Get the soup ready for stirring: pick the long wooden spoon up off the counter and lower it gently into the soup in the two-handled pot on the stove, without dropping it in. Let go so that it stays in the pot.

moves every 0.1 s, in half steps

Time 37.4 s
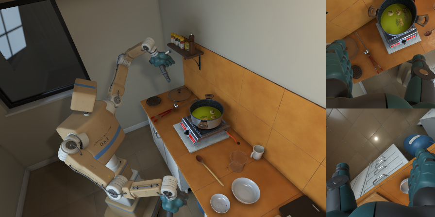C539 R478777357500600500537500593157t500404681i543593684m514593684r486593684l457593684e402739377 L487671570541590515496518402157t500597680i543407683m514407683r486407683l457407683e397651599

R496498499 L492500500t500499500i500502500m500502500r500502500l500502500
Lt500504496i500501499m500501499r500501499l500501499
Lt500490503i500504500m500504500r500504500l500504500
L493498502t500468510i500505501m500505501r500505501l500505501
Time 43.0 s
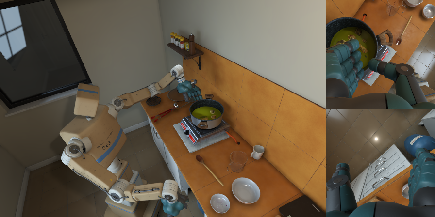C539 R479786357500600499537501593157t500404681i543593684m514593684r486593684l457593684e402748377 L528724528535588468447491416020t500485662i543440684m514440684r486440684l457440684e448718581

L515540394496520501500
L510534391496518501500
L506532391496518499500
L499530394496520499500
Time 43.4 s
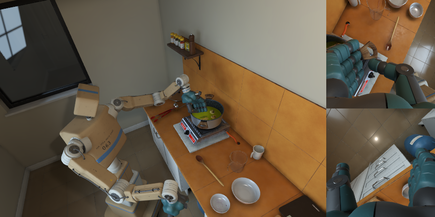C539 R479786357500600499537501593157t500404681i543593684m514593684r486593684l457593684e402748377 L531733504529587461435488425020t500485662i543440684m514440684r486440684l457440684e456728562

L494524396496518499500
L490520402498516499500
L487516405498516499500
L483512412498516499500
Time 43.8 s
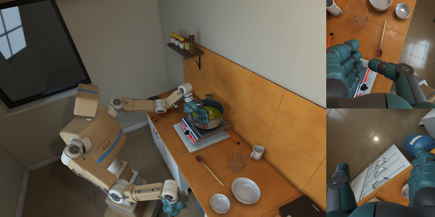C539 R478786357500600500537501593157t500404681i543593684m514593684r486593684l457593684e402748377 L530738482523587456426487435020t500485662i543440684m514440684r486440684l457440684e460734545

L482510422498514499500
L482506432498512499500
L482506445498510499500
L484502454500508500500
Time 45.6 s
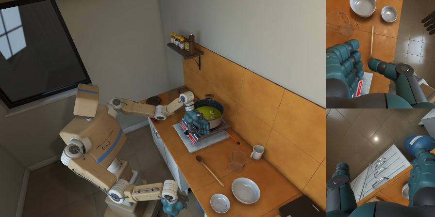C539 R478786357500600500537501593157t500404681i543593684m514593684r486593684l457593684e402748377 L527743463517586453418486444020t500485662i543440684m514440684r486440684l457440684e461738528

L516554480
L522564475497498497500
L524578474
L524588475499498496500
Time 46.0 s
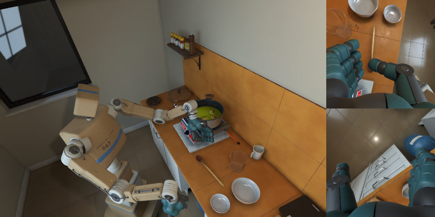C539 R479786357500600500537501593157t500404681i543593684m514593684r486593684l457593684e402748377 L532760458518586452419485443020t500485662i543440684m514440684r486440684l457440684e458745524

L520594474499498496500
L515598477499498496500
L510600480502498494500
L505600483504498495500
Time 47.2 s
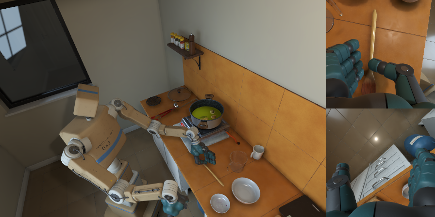C539 R478786357500600500537500593157t500404681i543593684m514593684r486593684l457593684e402748377 L535810449524586456418494443020t500485662i543440684m514440684r486440684l457440684e444764515

hold
hold
L498496501
L500500500
L501502498502502501500
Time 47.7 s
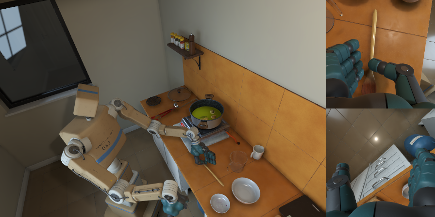C539 R478786357500600500537500593157t500404681i543593684m514593684r486593684l457593684e402748377 L535810449524587456418494443020t500485662i543440684m514440684r486440684l457440684e444764514

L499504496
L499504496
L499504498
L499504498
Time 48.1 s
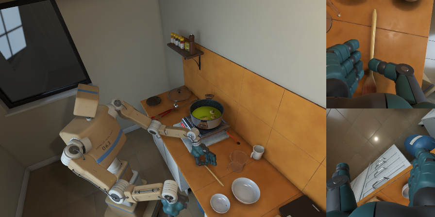C539 R478786357500600500537500593157t500404681i543593684m514593684r486593684l457593684e402748377 L536812448524587456418494444020t500485662i543440684m514440684r486440684l457440684e445763513

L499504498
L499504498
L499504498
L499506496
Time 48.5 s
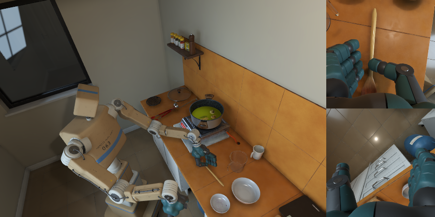C539 R478786357500600500537500593157t500404681i543593684m514593684r486593684l457593684e402748377 L537814447524587456418494444020t500485662i543440684m514440684r486440684l457440684e445762512

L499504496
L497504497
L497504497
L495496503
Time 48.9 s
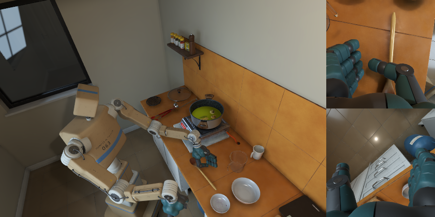C539 R478786357500600500537500593157t500404681i543593684m514593684r486593684l457593684e402748377 L537815446524587457418495443020t500485662i543440683m514440683r486440683l457440683e445762511

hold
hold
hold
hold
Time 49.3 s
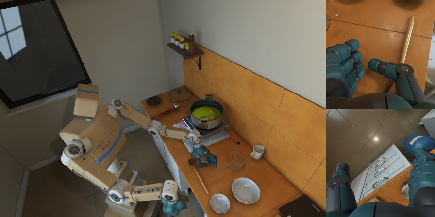C539 R478786357500600500537500593157t500404681i543593684m514593684r486593684l457593684e402748377 L537815446524587457418494444020t500485662i543440683m514440683r486440683l457440683e445762511

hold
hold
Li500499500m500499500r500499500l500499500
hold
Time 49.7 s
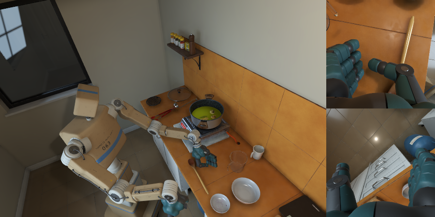C539 R478786357500600500537500593157t500404681i543593684m514593684r486593684l457593684e402748377 L537815446524587457418494444020t500485662i543440683m514440683r486440683l457440683e445762511

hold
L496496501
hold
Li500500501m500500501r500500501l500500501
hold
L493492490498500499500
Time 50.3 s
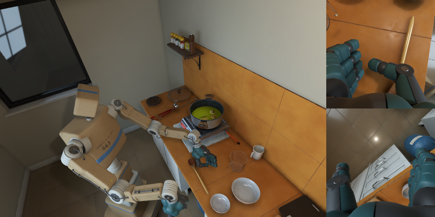C539 R478786357500600500537500593157t500404681i543593684m514593684r486593684l457593684e402748377 L537815446524587457418494444020t500485662i543439684m514439684r486439684l457439684e445762511

L484486467498502501500i500501500m500501500r500501500l500501500
L479482442495504503500i500501499m500501499r500501499l500501499
L477482427491506504500
L474486422486508506500
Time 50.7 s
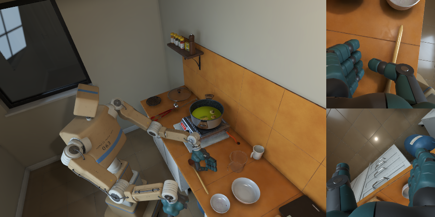C539 R478786357500600500537500593157t500404681i543593684m514593684r486593684l457593684e402748377 L534813435521585452416490446019t500485662i543440684m514440684r486440684l457440684e445760505

L474488424486508506500
R495496503 L473488428488506507500i500499500m500499500r500499500l500499500
L472490436491504504500
L471494448493504502500
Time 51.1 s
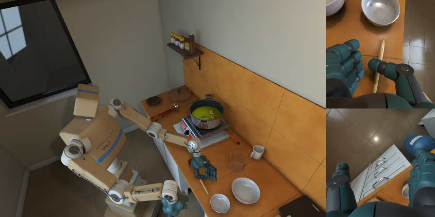C539 R478786357500600500537500593157t500404681i543593684m514593684r486593684l457593684e402749377 L529811418514582444415482451019t500485662i543440683m514440683r486440683l457440683e446754497

L469498462498502501500
L470498475500502500500
L467498484502504501500
L465498490502508501500
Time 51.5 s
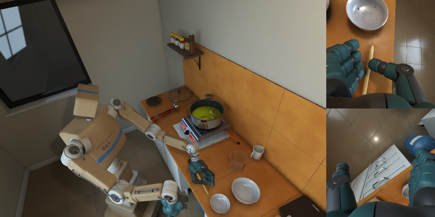C539 R478787357500600500537500593157t500404681i543593684m514593684r486593684l457593684e402749377 L523812411512582444414481453020t500485662i543440683m514440683r486440683l457440683e444755493

L464498494504514501500
L459498499506520502500
L454498500508524502500
L450500500508526502500
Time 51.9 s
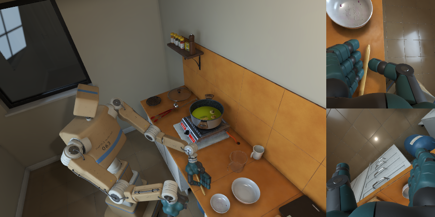C539 R478787357500600500537500593157t500404681i543593684m514593684r486593684l457593684e402748377 L516812409504584446408482465020t500485662i543440683m514440683r486440683l457440683e442756492

L446498501508526502500
L445500505510528501500
L446500506510528501500
L446500508508528502500
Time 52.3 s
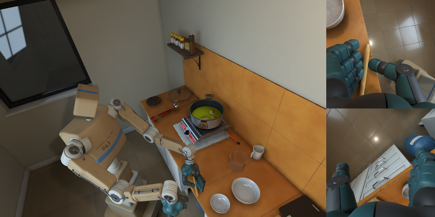C539 R478786357500600500537500593157t500404681i543593684m514593684r486593684l457593684e402748377 L504813409493588453403484483020t500485662i543439683m514439683r486439683l457439683e440757489

L447500510508528502500
L448500515510530501500
L452500516508530500500
L453500518508530500500
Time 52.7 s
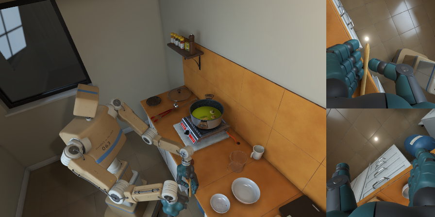C539 R478787357500600500537500593157t500404681i543593684m514593684r486593684l457593684e402748377 L494814411484591461401484504020t500485662i543439683m514439683r486439683l457439683e437759488

L457498521509530498500
L461498520507528498500
L465498519506526500500
L470498517504522499500
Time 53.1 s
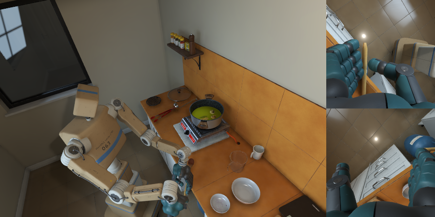C539 R478786357500600500537500593157t500404681i543593684m514593684r486593684l457593684e402748377 L486814415478593470404484524020t500485662i543439683m514439683r486439683l457439683e434762487

L477496514502516501500
L484498512502510501500
L491498510
hold
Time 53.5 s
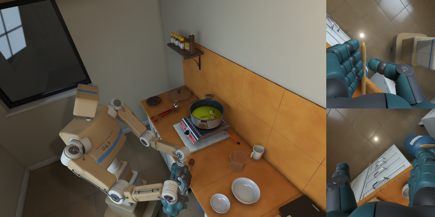C539 R478786357500600500537500593157t500404681i543593684m514593684r486593684l457593684e402748377 L482814417476593473406484531020t500485662i543439683m514439683r486439683l457439683e433763486

L497496503
hold
L499498502
L502498499501496502500
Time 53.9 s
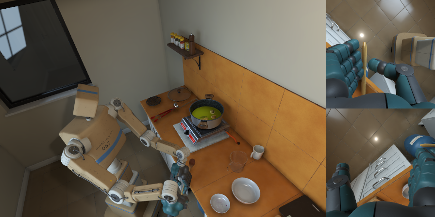C539 R478786357500600500537500593157t500404681i543593684m514593684r486593684l457593684e402748377 L483815417475593473406484531020t500485662i543439683m514439683r486439683l457439683e433763486

L504500499
L504502499502496501500
L499502502
L493500504500504500500
